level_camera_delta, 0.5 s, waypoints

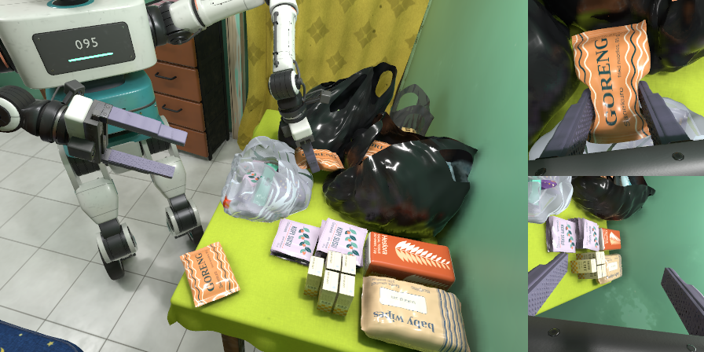R -159 368 455, 92 38 4, 37 -87 -33, 120. L 149 590 715, 37 93 4, 13 0 -99, 54. Camera 674, 1 67 74, 100 -2 0

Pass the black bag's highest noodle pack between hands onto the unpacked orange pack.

R500500500 L490420498500500500499
